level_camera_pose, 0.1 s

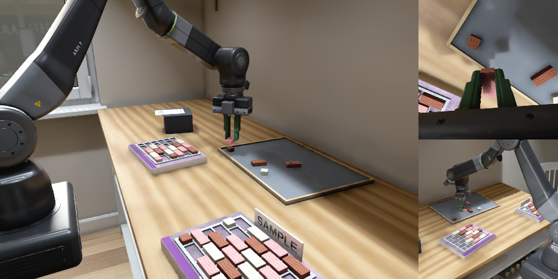R 64 297 897, 0 100 0, 90 0 -43, 17. Base. Camera 370, -1 32 95, 100 2 0
R516574474500600500590500457017 B500500500

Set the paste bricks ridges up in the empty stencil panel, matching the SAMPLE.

R507574477500600500596500472000
